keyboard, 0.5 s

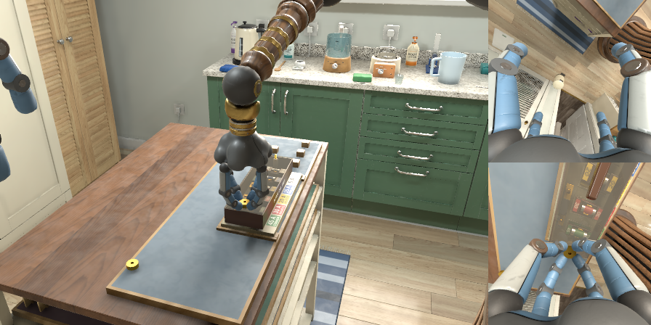R -9 560 875, 0 100 0, 69 0 -73, 21, tips 0 -19 180, 20 0 180, 0 21 179, -20 0 179. L -296 154 353, 0 100 0, 49 0 87, 195, tips 0 110 179, 110 0 179, 0 -110 179, -110 0 179. Base. Camera 664, -1 46 89, 100 2 0

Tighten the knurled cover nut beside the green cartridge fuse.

R> e56 x16 thumb 0 2 -1 index -2 0 -1 middle 0 -2 -2 ring 1 0 -1
